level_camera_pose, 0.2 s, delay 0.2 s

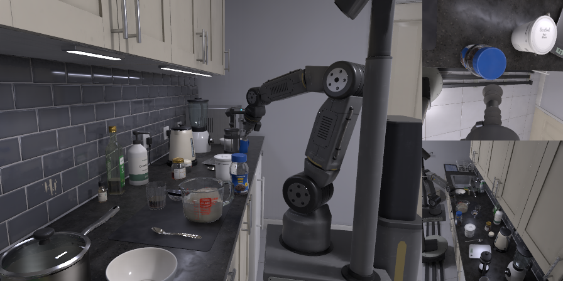R 133 205 1173, -22 88 43, -14 -47 87, 40. Base. Camera 442, 0 17 98, 100 1 0
R533551543478588543486453587040 B500500500

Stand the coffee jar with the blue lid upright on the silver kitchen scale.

R532555546485594531483466593040
